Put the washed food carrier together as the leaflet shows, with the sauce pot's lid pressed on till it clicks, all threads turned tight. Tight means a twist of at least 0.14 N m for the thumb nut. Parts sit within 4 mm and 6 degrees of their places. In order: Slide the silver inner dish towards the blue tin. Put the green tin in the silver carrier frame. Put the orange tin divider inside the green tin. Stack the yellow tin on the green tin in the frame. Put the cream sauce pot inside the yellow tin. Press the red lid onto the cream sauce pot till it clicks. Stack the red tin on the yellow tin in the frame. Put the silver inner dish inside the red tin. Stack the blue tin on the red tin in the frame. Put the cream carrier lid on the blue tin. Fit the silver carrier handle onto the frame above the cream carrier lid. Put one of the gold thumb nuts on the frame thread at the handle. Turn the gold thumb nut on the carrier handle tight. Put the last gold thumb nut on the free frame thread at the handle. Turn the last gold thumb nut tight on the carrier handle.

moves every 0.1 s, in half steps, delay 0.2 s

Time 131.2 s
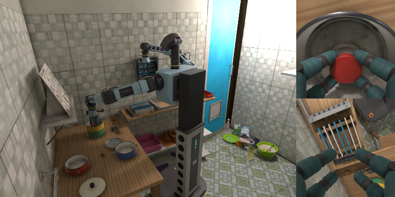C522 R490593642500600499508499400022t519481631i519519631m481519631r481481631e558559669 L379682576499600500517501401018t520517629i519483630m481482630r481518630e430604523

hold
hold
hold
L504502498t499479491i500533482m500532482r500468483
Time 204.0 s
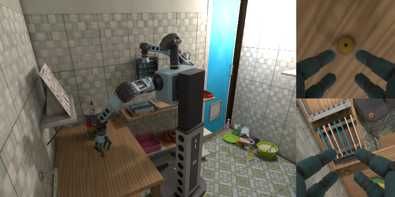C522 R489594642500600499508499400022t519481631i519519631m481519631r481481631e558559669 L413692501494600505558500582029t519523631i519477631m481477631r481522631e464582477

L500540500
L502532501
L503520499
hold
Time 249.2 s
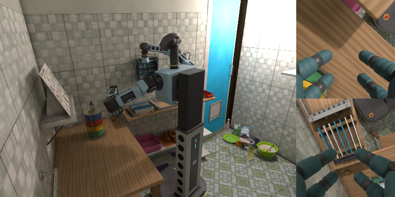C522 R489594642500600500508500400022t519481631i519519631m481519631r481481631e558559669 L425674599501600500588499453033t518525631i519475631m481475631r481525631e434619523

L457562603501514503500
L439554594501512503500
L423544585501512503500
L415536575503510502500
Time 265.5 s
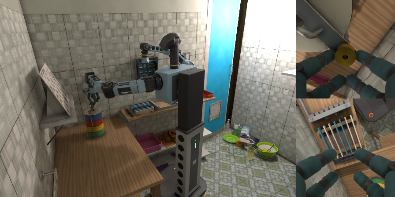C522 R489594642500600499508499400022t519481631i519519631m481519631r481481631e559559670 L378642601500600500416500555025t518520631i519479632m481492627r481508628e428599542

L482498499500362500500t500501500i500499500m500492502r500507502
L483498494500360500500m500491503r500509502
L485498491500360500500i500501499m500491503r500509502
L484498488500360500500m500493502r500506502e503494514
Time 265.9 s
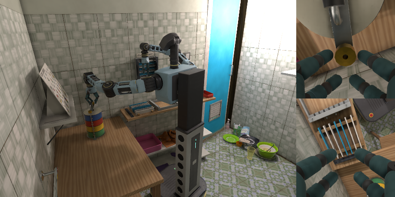C522 R489594642500600499508499400022t519481631i519519631m481519631r481481631e559558670 L374642601500600500402500479031t518523631i519476632m481484629r481516629e428599547

L488498486500360500500r500504501e501496510
L490496482499360502500e502498501
L494496483499384502500e499500502
L498498487500424500500
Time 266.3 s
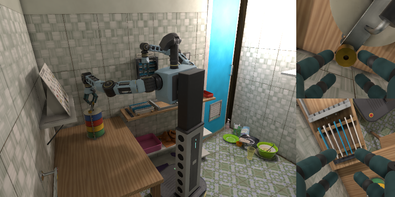C522 R489594642500600499508499400022t519481631i519519631m481519631r481481631e558559670 L372642599501600500437500422030t519523631i519477631m481478630r481522631e428598548

hold
hold
hold
L504498500
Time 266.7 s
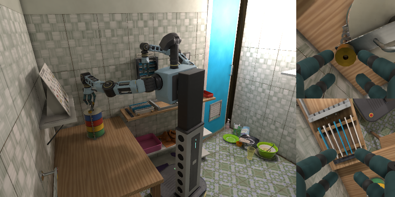C522 R489594642500600500508499400022t519481631i519519631m481519631r481481631e558558670 L371642597501600500475500403030t519523631i519477631m481478631r481522631e428598548

Lt500495500i500504500m500504500r500496500
hold
L504498500499502502500t500495500i500504500
L504498500499508502500t500499499i500501500m500499500r500501500
L505498503500518500500t500488495i500518493m500516494r500484494
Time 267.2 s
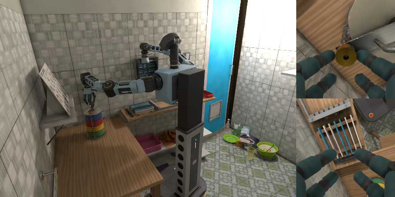C522 R489594642500600499508499400022t519481631i519519631m481519631r481481631e558558670 L371642597501600500475500403024t519520631i519480631m481481631r481520631e428598548

L508498510500554500500t500477489i500534482m500532483r500468483
L512496514500592500500t500470483i500542471m500540473r500460473
L516496516500620500500t500471485i500541473m500527481r500473481
L520496517500634500500t500472486i500539475m500524484r500476484
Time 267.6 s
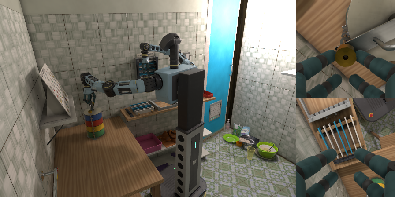C522 R489594642500600499508499400022t519481631i519519631m481519631r481481631e559558670 L371642598500600500460500409020t519518630i519482630m481495625r481505625e428598548

L524496514500638500500t500474488i500537478m500522486r500478486
L527496509502640501500t500475488i500536479m500520487r500479487
L527496505502640501500t500476489i500535480m500519488r500480488e495494481
L528496500500640500500t500477490i500533482m500518489r500482489e497496482
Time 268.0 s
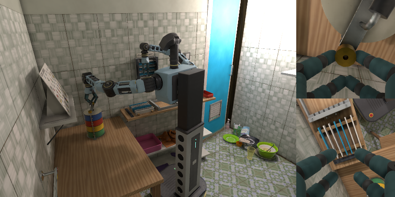C522 R489594642500600499508499400022t519481631i519519631m481519631r481481631e559558670 L373642600500600500414500450019t519518630i519482630m481495625r481505626e428598548

L528496496500640500500m500517490e496494479
L526496492500632500500t500478491i500532483r500483490
L520496494500598500500t500479491i500531484m500516491r500484491
Lm500515491r500485491
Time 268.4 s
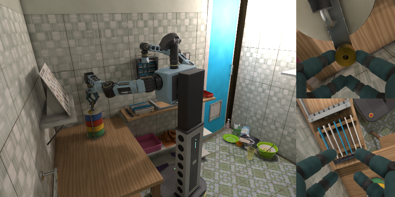C522 R489594642500600499508499400022t519481631i519519631m481519631r481481631e559559670 L377642601500600500406500534019t519518630i519482630m481495626r481505626e428598543

L508496498t500480492i500530485m500515492r500485492
Li500529485m500514492r500486492
Li500529486m500514493
Lt499481493i500528487m500513493r500487493
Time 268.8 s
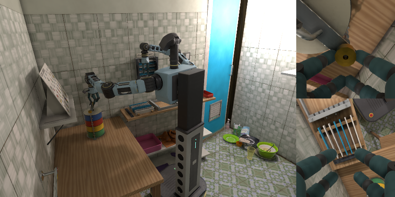C522 R489594642500600499508499400022t519481631i519519631m481519631r481481631e559559670 L378642600500600500422500563020t519518630i519482630m481495626r481505626e427598542

L504496500500498500500t500490497i500515495m500507497r500493497
L504496500500492500500t500500499i500501500m500500499r500499500
L501496503500466500500t500502500i500498500m500498500r500502500
L492496505500426500500t500504500i500496500m500496500r500504500
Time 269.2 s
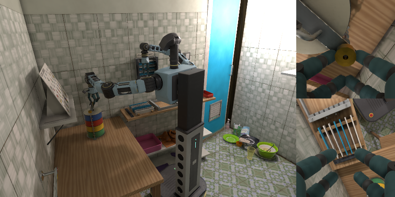C522 R489594642500600499508499400022t519481631i519519631m481519631r481481631e559559670 L378642600500600500422500563020t519518631i519482631m481495626r481506626e427598542

L487496506499392502500
L482498503499372502500
L482498499499364502500t500499500i500500499m500493502r500507502
L481498493500360500500t499500500i500500499m500490503r500510503
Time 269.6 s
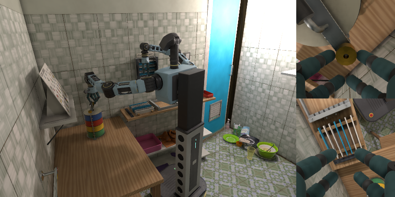C522 R489594642500600499508499400022t519481631i519519631m481519631r481481631e559559669 L377642601500600500404500527028t519522631i519478631m481491627r481509627e428598545

L484498492500360500500i500499500m500490503r500510503
L484498488500360500500i500499501m500492503r500508503
L488498486500360500500m500495502
L490498482500360500500r500503501e501496503
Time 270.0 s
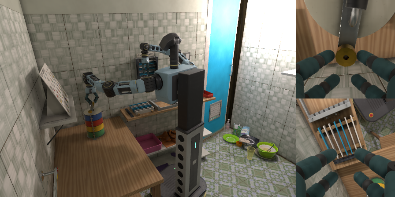C522 R489594642500600500508499400022t519481631i519519631m481519631r481481631e558559669 L374642600500600500408500461028t518522631i519478630m481483629r481517629e428598547

L494498483500382500500t501501500
L498498487500424500500m500498500r500502500
hold
hold
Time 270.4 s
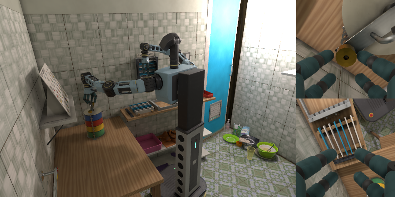C522 R489594642500600499508499400022t519481631i519519631m481519631r481481631e559558670 L371642598501600500465500406030t518523631i519477631m481478631r481522631e428598547

hold
hold
Lt500496500i500505500m500504500r500496500
L505498499499502502500
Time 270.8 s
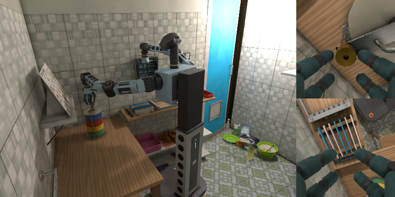C522 R489594642500600499508499400022t519481631i519519631m481519631r481481631e559558670 L371642598501600500474500403030t519523631i519477631m481477631r481523631e428598547

L504498500499506502500t500496500i500505500m500504500r500496500
L506498501500518500500t500501500i500501500m500504500r500496500
L508498507500554500500t500489496i500518493m500516494r500484494
L512498512500590500500t500478490i500535481m500532483r500468483
L514498515500620500500t500470483i500544469m500539472r500461472
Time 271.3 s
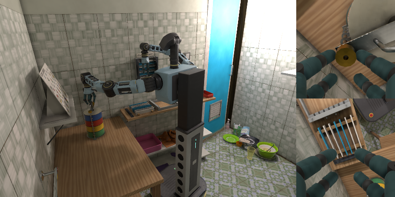C522 R489594642500600499508499400022t519481631i519519631m481519631r481481631e559558670 L371642598500600500469500405025t519521631i519480632m481482631r481518631e428598547

L519496516500634500500t499474487i500539475m500524484r500476484
L522496513500638500500t499472487i500542473m500525483r500475483
L524496510500640500500t499474487i500541473
L526496507500640500500i500541474m500524484r500476484
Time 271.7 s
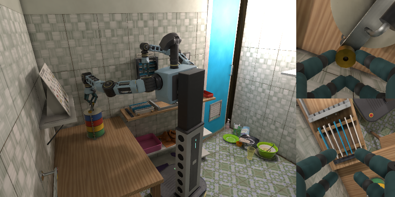C522 R489594642500600500508500400022t519481631i519519631m481519631r481481631e558558670 L373642600501600500419500442019t519518629i519482631m481495625r481505625e428598548

L527496502500640500500t500475488i500539476m500523485r500477485e498494480
L527496498502640501500t500475489i500538477m500522486r500478486e497498475
L525496494502632501500t500476489m500521486r500479486e497496475
L520496494500596500500t500477490i500536479m500520487r500480487
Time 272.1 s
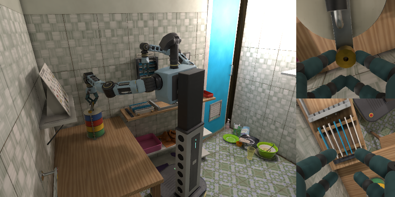C522 R489594642500600499508499400022t519481631i519519631m481519631r481481631e559558670 L376642600500600499401500515019t519518630i519482631m481495626r481505626e428598544

L514496497500556500500i500535480m500519488r500481488
Lt500478491i500534481m500518489r500482489
hold
Lt499479491i500533482m500517490r500483490
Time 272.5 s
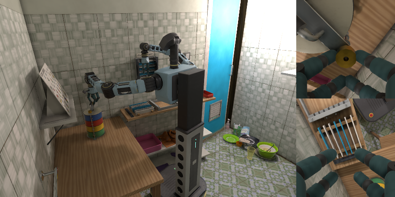C522 R489594642500600499508499400022t519481631i519519631m481519631r481481631e559558670 L378642600500600500420500560020t519518630i519482631m481495626r481505626e427598542

Lm500516490
L504496500500496500500t500489496i500518493m500508495r500491495
L504496500500490500500t501500500i500501500m500501500r500500499
L501496503500464500500t501502500i500498500m500498500r500502500
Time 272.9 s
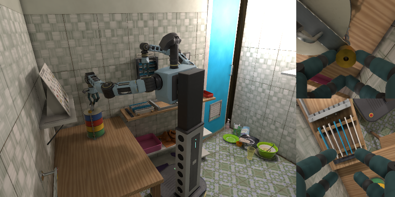C522 R489594642500600499508499400022t519481631i519519631m481519631r481481631e559558670 L378642600500600500422500563020t519518630i519482631m481495626r481505626e427598541

L494496506500426500500t500503500i500496500m500497500r500504500
L487498506499392502500
L484498504499370502500m500498500
L483498501499362502500m500493502r500507502
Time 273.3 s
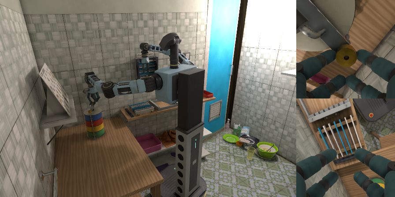C522 R489594642500600499508499400022t519481631i519519631m481519631r481481631e559558670 L378642601500600500410500543026t520522630i519479631m481492626r481508626e428598544

L480498498500360500500m500490503r500509503
L483498494500360500500t499500501m500489504r500510504
L484498488500360500500t499501501m500491503r500508503
L488498486499360502500m500494502r500506502
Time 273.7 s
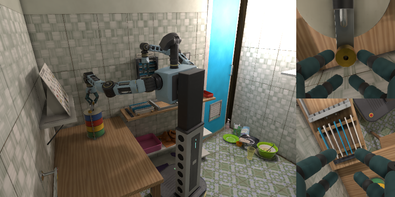C522 R489594642500600500508499400022t519481631i519519631m481519631r481481631e558558670 L375642601500600500402500479028t519522630i519478631m481487628r481514628e428598547

L491498480499360502500i500499500e500498500
L494498483499382502500
L498498487500424500500
Lm500499500
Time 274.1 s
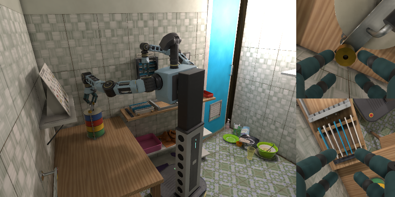C522 R489594642500600499508499400022t519481631i519519631m481519631r481481631e559559670 L371642599500600500453500412030t518523631i519477631m481478631r481522631e428598548

Lr500501500
hold
hold
Lt500495500i500505500m500504500r500495500
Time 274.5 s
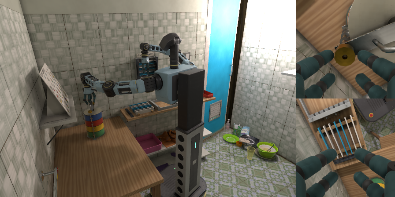C522 R489594642500600499508499400022t519481631i519519631m481519631r481481631e558559669 L371642598501600500475500403030t518523631i519477631m481477631r481523631e428598548

Lr500495500
L504498500500506500500t500495500i500505500m500504500
L503498502500518500500t500495498i500508497m500507498r500493498
L508498507500554500500t500484493i500526488m500524489r500477489
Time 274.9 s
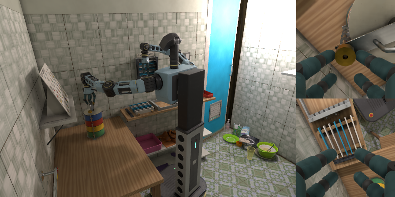C522 R489594642500600499508499400022t519481631i519519631m481519631r481481631e558559669 L371642598501600500474500403024t518519631i519479632m481481631r481519631e428598548

L511498513502592501500t500474486i500539476m500536478r500464478
L516496516502622501500m500530481r500470481
L519496516502634501500t500476488i500537479m500521487r500479487
L522496513500638500500t500478490i500535481m500519489r500481489
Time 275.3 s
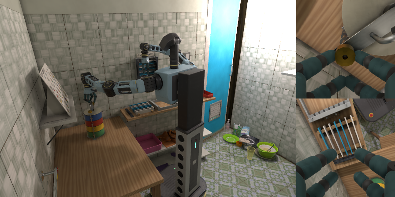C522 R489594642500600499508499400022t519481631i519519631m481519631r481481631e558559669 L372642599500600500438500421019t518517630i519481630m481495625r481505625e428598548

L526496511499640502500t500479491i500534482m500517490r500483490
L527496505499640502500t500480491i500533483m500517491r500483491e497496486
L528496500500640500500t500480492i500532484m500516491r500484491
L528496496500640500500t500481492i500530485m500514492r500486492
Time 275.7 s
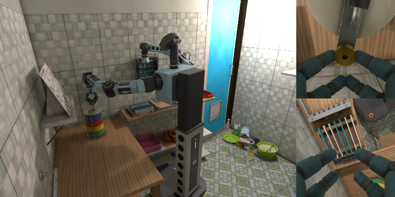C522 R489594642500600499508499400022t519481631i519519631m481519631r481481631e559559670 L375642601500600500401500486020t519517630i519481631m481495626r481505626e428599547

L526496492500634500500t500482493i500529486m500513493r500487493
L519496492500598500500t500483494i500527488m500512494r500488494
L512496496500556500500t500484494i500526489m500510495r500490495
Lt500485494i500525489m500509495r500491495
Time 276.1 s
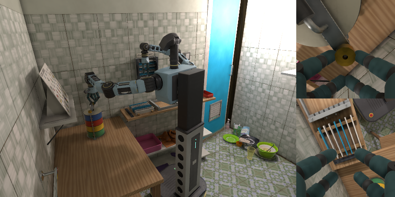C522 R489594642500600499508499400022t519481631i519519631m481519631r481481631e559559670 L378642601500600500416500555020t519517630i519481631m481494626r481505626e427599542

Lt500486495i500523491m500508497r500492497
Lt500487495i500521491m500506497r500494497
Lt500488496i500520492m500505498r500495498
L504496500500498500500t500494498i500510497m500503499r500497499
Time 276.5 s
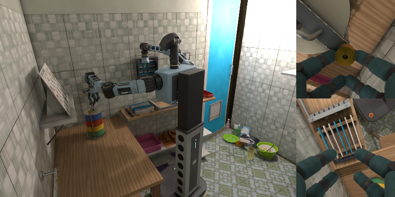C522 R489594642500600499508499400022t519481631i519519631m481519631r481481631e559559669 L378642600500600500422500563020t519517630i519481631m481494627r481506627e427599542

L503498499500492500500t499500500i500501500m500500499r500500499
L499498502500466500500t500502500i500498500m500498500r500502500
L493498503500426500500t500504500i500496500m500496500r500504500
L488498504500392500500t500504500i500496500m500496500r500504500
L485498502500372500500
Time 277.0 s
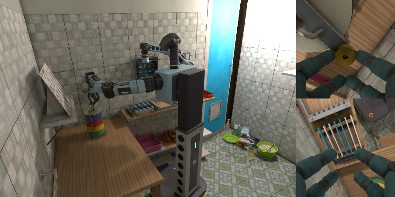C522 R489594642500600500508499400022t519481631i519519631m481519631r481481631e559559669 L378642601500600500413500550026t518520631i519478631m481492627r481508627e428599543

L483498501500364500500t500501500i500500499m500494502r500507502
L483500497500360500500i500501500m500491503r500509503
L484498492500360500500m500491503r500510503e501494522
L486498489500360500500m500492502r500508502e501492514
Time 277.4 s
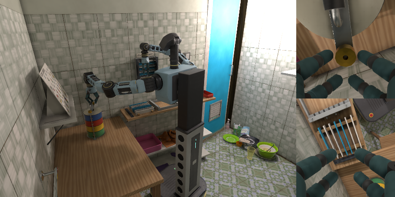C522 R489594642500600499508499400022t519481631i519519631m481519631r481481631e558559669 L375642601500600500401500490030t518523631i519476631m481487628r481513628e428599546

L486498485500360500500
L490498482500360500500r500503501
L494498483500382500500m500498501
L498498487500424500500
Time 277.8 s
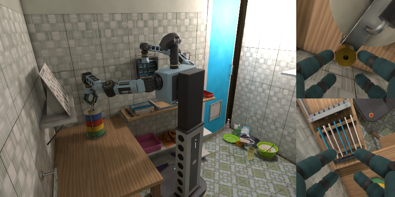C522 R489594642500600499508499400022t519481631i519519631m481519631r481481631e558558670 L372642599501600500436501423030t518523631i519477631m481479630r481521630e428598548

L501498494500462500500
L504498498
hold
hold
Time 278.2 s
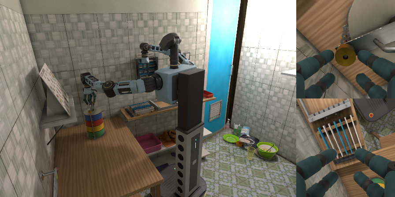C522 R489594642500600499508499400022t519481631i519519631m481519631r481481631e559558670 L371642598501600501474501403030t518523631i519477631m481477631r481523631e428599547

hold
Lt500496500i500505500m500505500r500495500
L505498499499502502500
L504498500499508502500t500496500i500505500m500505500r500495500
L505498503500520500500t500495498i500509497m500508497r500493497
L508498507500554500500t500484493i500526488m500525488r500476489
